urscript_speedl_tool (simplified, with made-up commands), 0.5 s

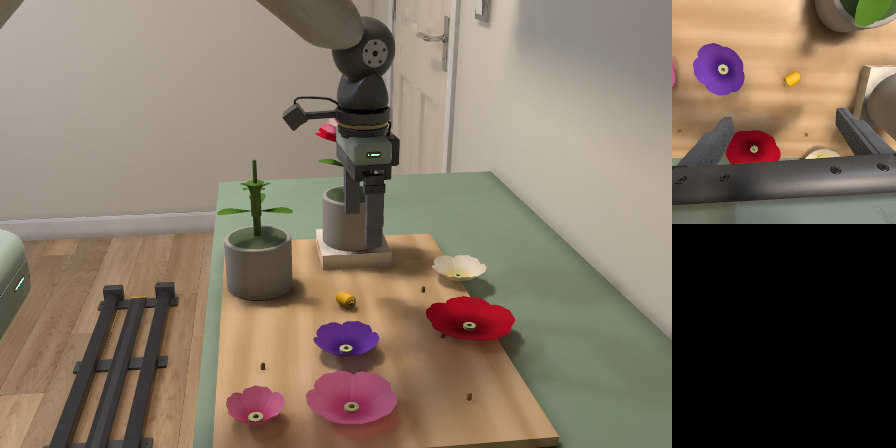R 34 346 878, 0 100 0, -20 0 98, 110. Base. Camera 1275, 0 37 93, 100 0 0

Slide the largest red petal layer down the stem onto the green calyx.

speedl(in_tool([-0.150, -0.123, 0.143, 0.00, 0.01, -0.02]), a=5)
rq_move(0)
set_base([0.000, 0.000, 0.000])
